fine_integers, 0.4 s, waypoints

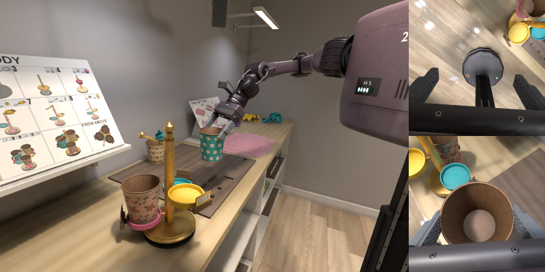R 436 -302 242, 61 26 -74, 40 -92 1, 94. L 498 117 520, 0 0 -100, 0 -100 0, 110. Base. Camera 557 398 443, -12 -95 -29, -99 12 4
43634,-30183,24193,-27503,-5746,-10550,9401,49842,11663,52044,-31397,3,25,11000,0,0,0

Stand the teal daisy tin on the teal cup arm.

45601,-17841,24144,-27025,-6568,-10372,8422,49874,11640,52043,-31408,0,10,11000,-1,23,0
